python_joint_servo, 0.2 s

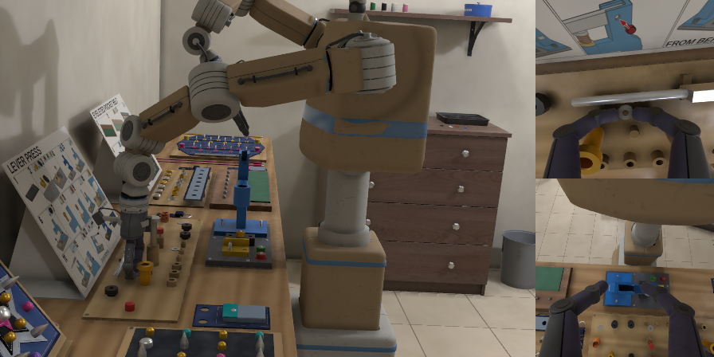R joints 118 1 -111 93 -69 58 90, 256 -81 280, -51 -2 -86, -1 100 -1, 47, tips 0 -32 146, 0 32 146. L joints 81 4 -128 48 -53 17 -129, 472 199 -2, 0 0 -100, -4 -100 0, 16, tips 0 17 130, 0 -15 131. Torso joints 603. Base. Camera 237 1543 562, -3 -97 -24, -100 1 5
right.servo_j([2.065, 0.026, -1.939, 1.616, -1.210, 1.006, 1.569])
right.gripper.move(0.047)
right.move_thumb(0.000, -0.032, 0.146)
right.move_index(0.000, 0.032, 0.146)
left.servo_j([1.417, 0.065, -2.241, 0.838, -0.934, 0.301, -2.257])
left.gripper.move(0.016)
left.move_thumb(0.000, 0.017, 0.130)
left.move_index(0.000, -0.015, 0.131)
torso.move(0.603)
base.move(0.000, 0.000, 0.000)

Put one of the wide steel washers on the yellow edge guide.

right.servo_j([2.065, 0.026, -1.940, 1.615, -1.210, 1.007, 1.568])
right.gripper.move(0.048)
right.move_thumb(0.000, -0.033, 0.146)
right.move_index(0.000, 0.031, 0.147)
left.servo_j([1.412, 0.063, -2.242, 0.836, -0.931, 0.299, -2.257])
left.gripper.move(0.013)
left.move_thumb(0.000, 0.018, 0.130)
left.move_index(0.000, -0.014, 0.131)
